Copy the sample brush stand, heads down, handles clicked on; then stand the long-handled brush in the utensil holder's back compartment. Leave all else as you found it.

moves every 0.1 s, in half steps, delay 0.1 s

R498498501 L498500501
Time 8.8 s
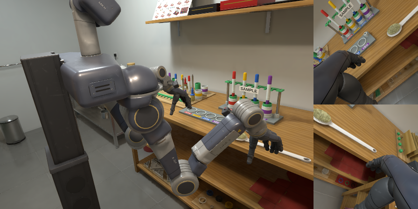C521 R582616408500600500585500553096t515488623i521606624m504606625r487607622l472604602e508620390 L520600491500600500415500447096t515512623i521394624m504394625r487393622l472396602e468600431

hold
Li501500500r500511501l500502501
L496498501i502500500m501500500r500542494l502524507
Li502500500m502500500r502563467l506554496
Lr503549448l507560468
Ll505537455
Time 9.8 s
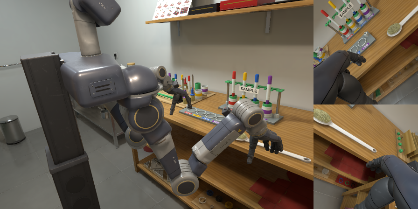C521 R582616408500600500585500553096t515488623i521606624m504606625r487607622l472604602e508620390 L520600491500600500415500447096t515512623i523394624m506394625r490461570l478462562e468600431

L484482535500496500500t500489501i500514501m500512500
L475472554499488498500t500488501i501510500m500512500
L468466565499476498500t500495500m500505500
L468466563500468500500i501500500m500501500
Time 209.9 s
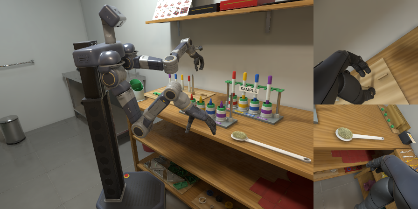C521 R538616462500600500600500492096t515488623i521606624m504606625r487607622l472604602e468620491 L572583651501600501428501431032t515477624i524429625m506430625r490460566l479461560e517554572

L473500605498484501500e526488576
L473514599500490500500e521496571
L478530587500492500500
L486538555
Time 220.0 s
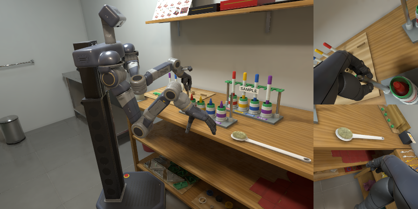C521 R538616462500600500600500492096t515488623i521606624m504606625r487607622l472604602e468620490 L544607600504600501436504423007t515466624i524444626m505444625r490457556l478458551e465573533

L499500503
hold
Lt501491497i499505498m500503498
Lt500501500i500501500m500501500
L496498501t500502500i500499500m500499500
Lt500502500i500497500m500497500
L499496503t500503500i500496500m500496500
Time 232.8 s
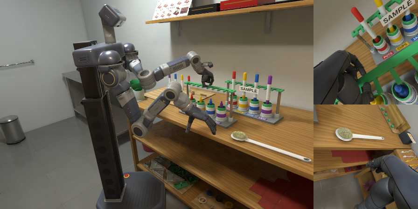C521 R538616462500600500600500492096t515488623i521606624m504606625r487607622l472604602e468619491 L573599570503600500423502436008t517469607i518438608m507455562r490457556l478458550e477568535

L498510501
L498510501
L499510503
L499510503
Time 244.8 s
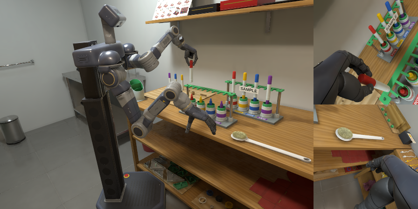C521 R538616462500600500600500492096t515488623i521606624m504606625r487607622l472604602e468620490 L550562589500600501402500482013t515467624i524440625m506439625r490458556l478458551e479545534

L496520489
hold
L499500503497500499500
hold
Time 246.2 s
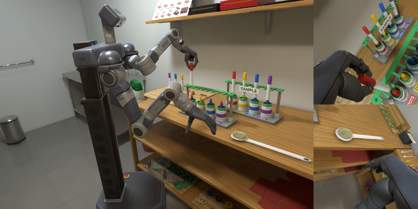C521 R538616462500600500600500492096t515488623i521606624m504606625r487607622l472604602e468620490 L550566587501600500402501482013t515467624i524440625m506439625r490458556l478458551e478548533

L490528501501500497500e485518492
L495534504e491524497
L499538503e492526496
L499540503e493524498
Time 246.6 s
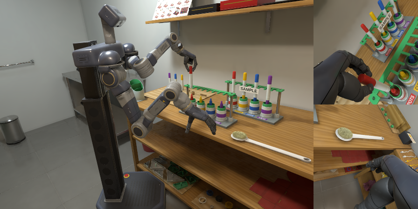C521 R538616462500600500600500492096t515488623i521606624m504606625r487607622l472604602e468620490 L549573587502600501402502481013t515467624i524440625m506439625r490458556l478458551e475552532

L499536503e493518498
L497526503e496514499
L496514501
hold
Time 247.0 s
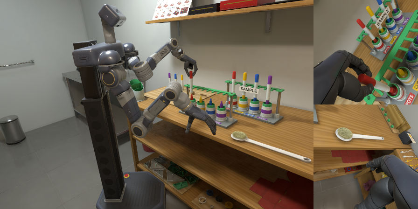C521 R538616462500600500600500492096t515488623i521606624m504606625r487607622l472604602e468620490 L549580587502600501402502482013t515467624i524440625m506439625r490458556l478458551e473555531

hold
hold
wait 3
L500500500
hold
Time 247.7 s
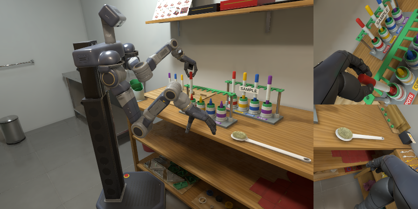C521 R538616462500600500600500492096t515488623i521606624m504606625r487607622l472604602e468619490 L549580587502600501402502482013t515467624i524440625m506439625r490458556l478458551e473555531

hold
L497498503
hold
L497500503
L497504505499500498500
L497508505
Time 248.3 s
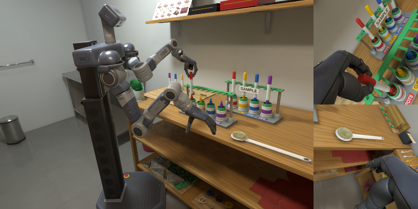C521 R538616462500600500600500492096t515488623i521606624m504606625r487607622l472604602e468619490 L549580587503600501402503482013t515467624i524440625m506439625r490458556l478458551e473556531

L499512503
L498514501
L496512501
L496506501
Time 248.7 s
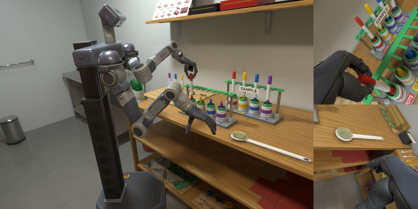C521 R538616462500600500600500492096t515488623i521606624m504606625r487607622l472604602e468619490 L549583587503600501402503481013t515467624i524440625m506439625r490458556l478458551e473558531

hold
Lt502485495i499508497m500509496r500499500
hold
L499500503t502482494i498509497m500510495
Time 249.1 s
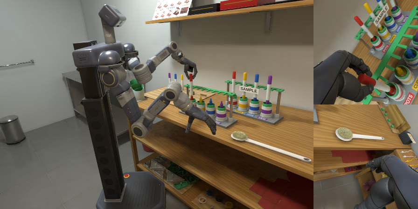C521 R538616462500600500600500492096t515488623i521606624m504606625r487607622l472604602e468619490 L549583587503600501402503482013t515468624i524440625m506439625r490458556l478458551e472558531

L499504503t503475490i498512495m499513493
L499508503
L499510503t503474490i498513495m499514494
L499510503
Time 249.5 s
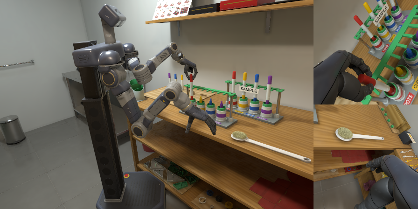C521 R538616462500600500600500492096t515488623i521606624m504606625r487607622l472604602e468619490 L549585587503600501402503482012t515467624i524441625m505440624r490457556l478458551e472559531

L497510503
L496510501
L496512501
L499516503
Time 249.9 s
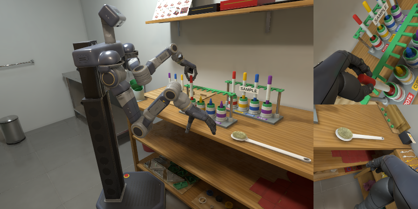C521 R538616462500600500600500492096t515488623i521606624m504606625r487607622l472604602e468619490 L549586587504600501402504482011t515467624i524441625m505440625r490457556l478458551e472560531

L499520503
L497524505
L497528503t503473489m501512494
L501500502500500500500
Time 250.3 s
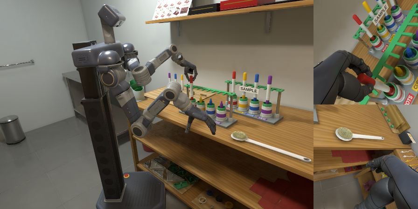C521 R537616462500600500600500492096t515488623i521606624m504606625r487607622l472604602e468619490 L549587587505600501402505482011t515466624i525441625m505440624r490457556l478458551e472561532

L499498503499500503500
hold
hold
hold
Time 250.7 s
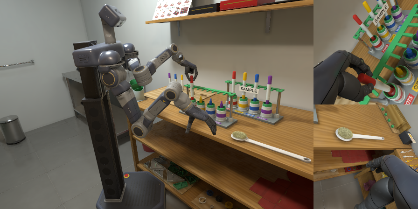C521 R538616462500600500600500492096t515488623i521606624m504606625r487607622l472604602e468620490 L550586587504600500402504481012t516467624i525441625m507439625r490457556l478458551e472561532

hold
L497494503501500502500
L497488503
L497484503
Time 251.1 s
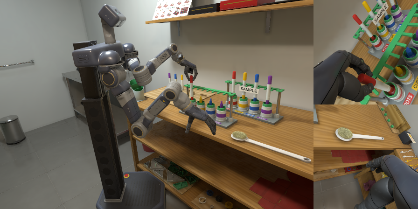C521 R538616462500600500600500492096t515488623i521606624m504606625r487607622l472604602e468620490 L549585587503600501402503482012t515467624i525441625m507439625r490457556l478458551e472560532

L497486503
L497490503
L498496501
hold
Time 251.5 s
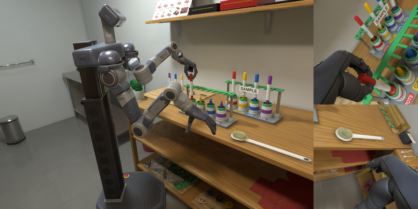C521 R538616462500600500600500492096t515488623i521606624m504606625r487607622l472604602e468619490 L549584587503600501402503481012t515467624i525441625m507439625r490457556l478458551e473559532

hold
L496508501t503476491i497512496m498513495
L496516501502500499500t503480493i497510497m499511496
L496512501t503482494i497509497m499510496
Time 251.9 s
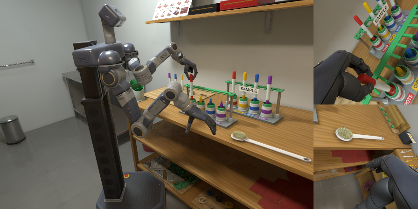C521 R538616462500600500600500492096t515488623i521606624m504606625r487607622l472604602e468619490 L549586587503600501402503482012t516467624i524441625m506439625r490457556l478458551e472561532

Lt502484495i498508498m500508497
L497500503500500500500t502485495i498507497m500507497
Lt501486495
Lt501487496i499507498m500506497
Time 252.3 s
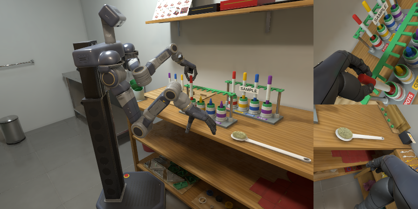C521 R538616462500600500600500492096t515488623i521606624m504606625r487607622l472604602e468619490 L549586587503600502402503482013t516467624i524440625m506439625r490457556l478458551e472561532

Lt501488496i499507498
Li499506498
Lm500506498
Lt501489497i499505498m500505498
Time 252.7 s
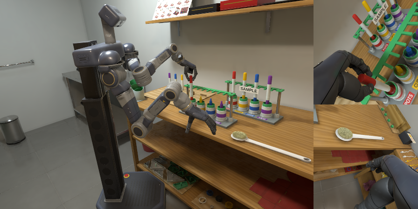C521 R538616462500600500600500492096t515488623i521606624m504606625r487607622l472604602e468619490 L549586587503600502402503482013t516468624i524440625m506439625r490457556l478458551e472561532

Lt500495499i499502499m500502499
L498498501t500501500i500500501m500500499
Lt500502500i500498500m500498500
Lt500503500i500497500m500497500
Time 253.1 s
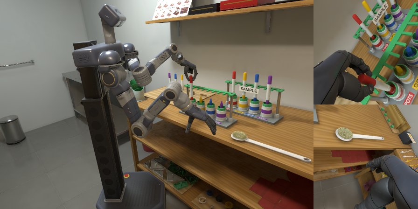C521 R538616462500600500600500492096t515488623i521606624m504606625r487607622l472604602e468619490 L549586587503600502402503482016t516470624i524439626m506438625r490457556l478458551e472561532

L499496503t500503500i500496500m500496500
Lt500508500i500490500m500492500r500502502l500501501
L499480503m500493500r500501504l501502505
L497456503l500501503e508468498
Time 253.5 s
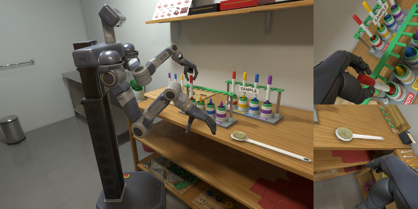C521 R538616462500600500600500492096t515488623i521606624m504606625r487607622l472604602e468619490 L549584587503600502402503482031t516476624i524430626m506430625r490459558l478459553e472560532

L494442521r500501506l501501505
L492442547500498500500t499501500l501501504
L491464576500494500500i499500500r500501505
L490490600500492500500r500500502e568466535
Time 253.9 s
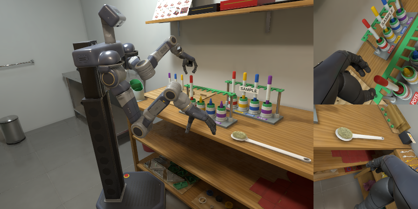C521 R538616462500600500600500492096t515488623i521606624m504606625r487607622l472604602e468619490 L548573596503600502402503480035t515478624i524428625m506428625r490460564l479461558e480551534

L488506611500486500500r500500502l500500501
L486512612500480500500r500500501
L485514610500476500500e568490554
L487512609500474500500e566488561
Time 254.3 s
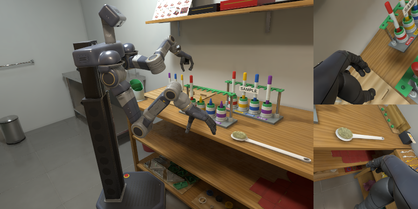C521 R538616462500600500600500492096t515488623i521606624m504606625r487607622l472604602e468619490 L546576620502600502406503466035t515478624i523428625m506428625r490460566l479461559e496547544

L487512609500474500500e563490564
L488512611500474500500
L487512609500474500500
L485514610500474500500
